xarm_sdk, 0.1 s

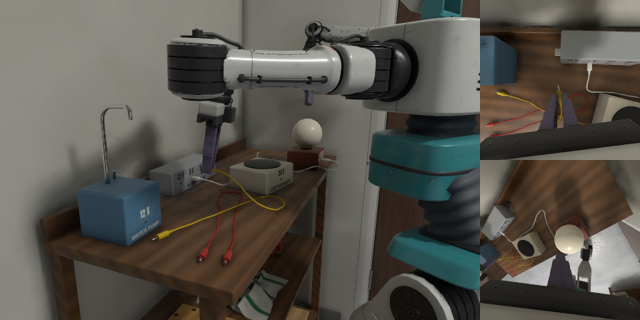R 531 -30 232, -29 28 -92, -16 -96 -25, 0. L 352 424 94, 10 13 -99, 75 -66 -1, 11. Base. Camera -415 737 314, 86 -45 -24, -47 -88 0
right.set_servo_cartesian([530.6, -29.8, 231.6, -164.9, 18.6, -4.5])
right.set_gripper_position(0)
left.set_servo_cartesian([351.8, 423.8, 94.4, -179.6, -9.4, 48.8])
left.set_gripper_position(73)
base.move(0.0, 0.0, 0.0)

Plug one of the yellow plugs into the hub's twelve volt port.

right.set_servo_cartesian([530.7, -29.9, 231.5, -164.9, 18.6, -4.5])
right.set_gripper_position(3)
left.set_servo_cartesian([375.1, 417.3, 63.4, -180.1, -9.5, 40.9])
left.set_gripper_position(0)
